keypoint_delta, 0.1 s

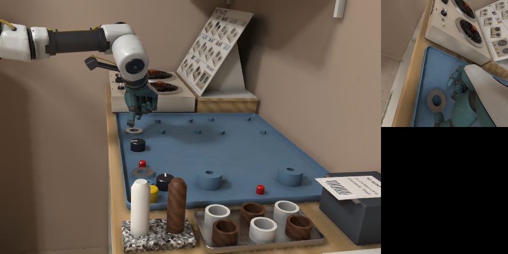R -128 337 1010, 0 100 0, 14 0 99, 35, tips 15 12 111, 15 81 112, 6 44 74, -10 40 66, -21 39 60. Base. Camera 369, 2 32 95, 100 -6 0

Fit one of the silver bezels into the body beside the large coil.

R500512500499500496500500505t500500500i500500499m500500500r500500500l500500500 B500500500
